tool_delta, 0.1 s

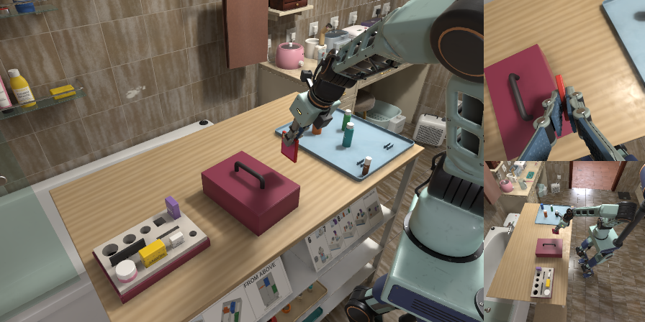R 125 498 772, -26 87 42, 85 -1 53, 8. Base. Camera 706, -2 60 80, 100 3 0

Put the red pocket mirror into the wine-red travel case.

R503467500510500484492
